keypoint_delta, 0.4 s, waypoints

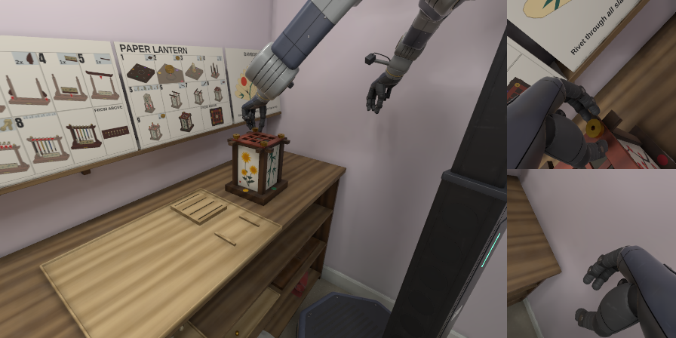R 457 170 947, 0 100 0, 3 0 100, 34, tips 15 23 125, 24 71 126, 6 71 125, -10 40 67, -21 39 60. L 18 263 982, 1 100 0, 62 -1 -78, 34, tips 15 -22 125, 24 -71 126, 7 -72 126, -10 -41 66, -21 -40 59. Base. Camera 498, 1 41 91, 100 -3 0

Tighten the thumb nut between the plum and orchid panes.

R500500501499500495500501504t500500500i500500500m500500500r500500500l500500499 L499501501514501539482500461t500500500i500500500m500500500r500501500l500501501 B500500500
